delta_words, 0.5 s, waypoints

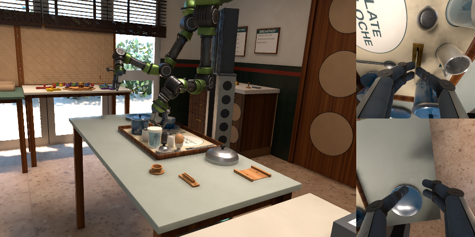R -406 241 1875, -13 99 -7, -43 0 90, 28, tips 0 -23 145, 12 22 147, -12 22 147. L -87 374 1416, -6 98 21, -87 6 -50, 0, tips 0 7 145, 12 -8 146, -12 -7 146. Base. Camera 448, 1 23 97, 100 -5 0

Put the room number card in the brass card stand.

R right 0 close 1t500500500i500500501m500500500 L right 3 down 4 near 4 tipaway 7 cw 1 tipleft 4t500493497i500506498m500507497
